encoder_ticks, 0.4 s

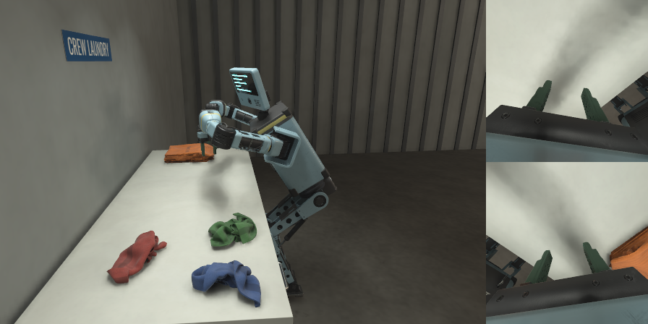R joints 140 35 -84 110 109 -99 17, 447 -131 1001, 1 0 -100, 87 -50 1, 61. L joints 141 35 -86 110 109 -98 16, 450 134 1001, 0 0 -100, -87 -49 0, 58. Torso joints 328. Base. Camera 263 1900 1489, 0 -96 -29, -100 1 -2
3637,2448,1087,3303,3283,919,2244,61,3654,2450,1064,3294,3291,929,2225,58,328,0,0,2048

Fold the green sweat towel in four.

3637,2448,1087,3303,3282,920,2243,61,3654,2450,1064,3293,3291,929,2225,58,328,-23,71,2054
